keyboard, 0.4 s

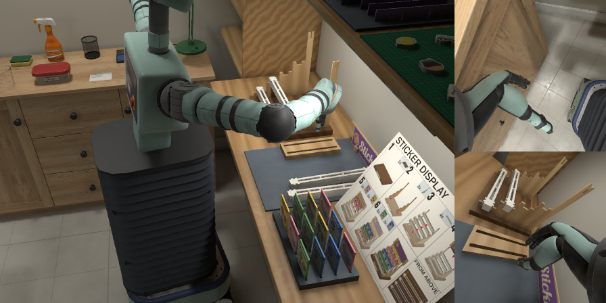R 294 835 1197, -1 100 -1, 30 1 96, 31, tips 13 18 105, 18 61 105, 3 61 106. L -324 1093 1699, -6 82 -57, -9 -57 -81, 81, tips 13 10 103, 18 -89 104, 3 -90 105. Base. Camera 1844, 0 62 79, 100 1 0

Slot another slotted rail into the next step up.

R> d22 f37 s67 i1 q17
